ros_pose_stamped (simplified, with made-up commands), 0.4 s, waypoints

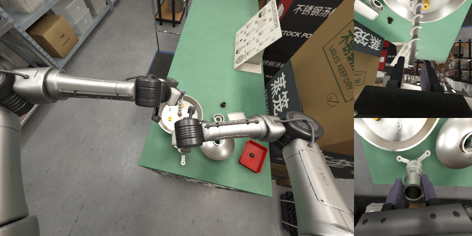R 372 -19 193, 17 1 -98, 3 -100 0, 35. L 539 22 285, 56 -43 -71, 61 79 0, 33. Base. Camera 221 4 715, 43 3 -90, 6 -100 0
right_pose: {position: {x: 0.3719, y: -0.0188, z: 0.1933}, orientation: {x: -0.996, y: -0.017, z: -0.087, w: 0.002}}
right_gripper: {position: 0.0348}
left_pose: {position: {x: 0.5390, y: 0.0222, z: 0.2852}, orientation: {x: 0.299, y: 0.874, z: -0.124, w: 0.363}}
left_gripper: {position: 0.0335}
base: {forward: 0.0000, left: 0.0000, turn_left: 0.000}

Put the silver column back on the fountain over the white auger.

right_pose: {position: {x: 0.3735, y: -0.0179, z: 0.3371}, orientation: {x: -0.996, y: -0.017, z: -0.088, w: 0.004}}
right_gripper: {position: 0.0006}
left_pose: {position: {x: 0.5226, y: 0.1444, z: 0.2839}, orientation: {x: 0.313, y: 0.883, z: -0.120, w: 0.330}}
